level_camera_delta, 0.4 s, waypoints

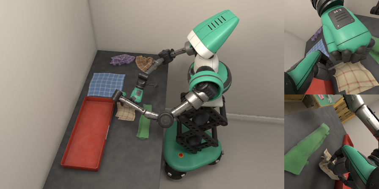R -56 1310 1101, -34 94 4, -12 0 -99, 0, tips 15 39 123, 16 55 124, 7 45 63, -10 43 56, -22 42 51. L -139 1309 1115, -5 100 0, -13 -1 -99, 0, tips 16 -40 123, 17 -55 124, 6 -45 63, -10 -43 56, -22 -42 51. Base. Camera 2229, 0 74 68, 100 0 0

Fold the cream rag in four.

R503523526499500497500t502510496i502491497m500500500r500500500l500500500 L504523526500500496500t501490496i501509496m500500500r499500500l500500500 B500500500
